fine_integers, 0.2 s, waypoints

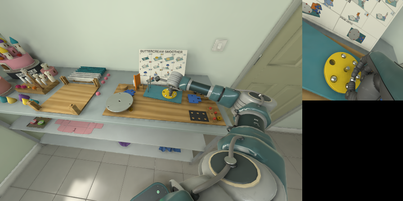R 537 -438 52, 2 -1 -100, 66 -75 2, 3, tips 18 34 106, 18 58 108, 6 45 64, -10 43 57, -22 41 52. Base. Head -29 46. Camera 123 -45 553, 61 -33 -72, -48 -88 0
53728,-43755,5245,29221,11038,159,284,1781,3361,10600,1825,5825,10808,619,4464,6388,-1029,4254,5706,-2175,4130,5189,0,0,0,-5009,8008

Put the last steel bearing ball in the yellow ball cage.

58640,-42318,4721,28873,11779,249,1,1764,3563,10462,1876,5422,10623,620,4473,6390,-1000,4192,5732,-2109,4047,5241,2,2,1,-4990,8006
